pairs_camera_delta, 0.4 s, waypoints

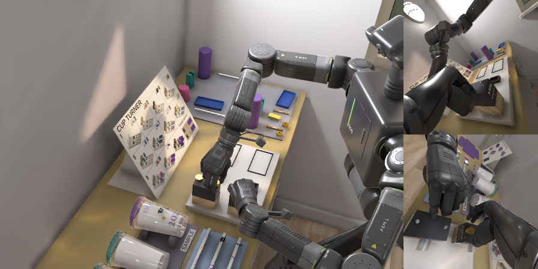R 49 158 1555, -5 77 64, -59 49 -64, 32, tips 15 22 125, 24 69 126, 7 69 125, -10 40 66, -21 39 59. L 131 194 1531, -9 31 95, 6 95 -30, 0, tips 21 -44 80, 18 -45 124, 6 -43 75, -10 -40 67, -22 -39 60. Base. Camera 2029, 6 -77 -63

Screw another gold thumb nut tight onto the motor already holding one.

R: position x=-5 y=-8 z=+11 rotation rx=+1.3 ry=-16.9 rz=-13.9 grip=-3 thumb thumb_x=+1 thumb_y=+3 thumb_z=+0 index index_x=+0 index_y=+0 index_z=+0 middle middle_x=+0 middle_y=+0 middle_z=+0 ring ring_x=+0 ring_y=+0 ring_z=+0 little little_x=+0 little_y=+0 little_z=-1 | L: position x=-1 y=+9 z=+8 rotation rx=-0.8 ry=+0.0 rz=-0.1 thumb thumb_x=+0 thumb_y=+0 thumb_z=+0 index index_x=+2 index_y=+10 index_z=-4 middle middle_x=+0 middle_y=+0 middle_z=+1 ring ring_x=+0 ring_y=+0 ring_z=+1 little little_x=+0 little_y=+0 little_z=+1 | base forward=+0 left=+0 turn_left=+0.0
